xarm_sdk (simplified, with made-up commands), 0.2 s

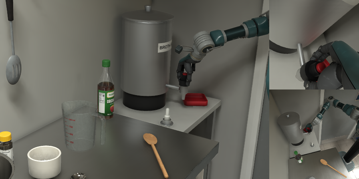R 510 -381 148, 0 0 -100, 73 -68 -1, 39, tips 15 20 124, 23 75 125, 6 74 125, -9 41 61, -21 40 55. Base. Camera -52 1382 776, 39 -85 -35, -91 -42 3
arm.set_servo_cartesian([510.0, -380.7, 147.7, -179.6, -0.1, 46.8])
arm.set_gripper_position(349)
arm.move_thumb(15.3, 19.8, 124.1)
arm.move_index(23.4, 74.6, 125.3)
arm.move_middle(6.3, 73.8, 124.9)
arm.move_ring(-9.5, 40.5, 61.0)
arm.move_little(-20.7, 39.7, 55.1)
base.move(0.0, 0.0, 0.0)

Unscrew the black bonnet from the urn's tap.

arm.set_servo_cartesian([509.7, -379.8, 147.9, -179.7, -0.4, 73.2])
arm.set_gripper_position(216)
arm.move_thumb(16.2, 36.3, 120.9)
arm.move_index(22.5, 65.8, 123.9)
arm.move_middle(6.3, 65.7, 122.9)
arm.move_ring(-9.5, 40.6, 58.4)
arm.move_little(-20.7, 39.4, 53.7)
base.move(0.0, -0.1, 0.0)
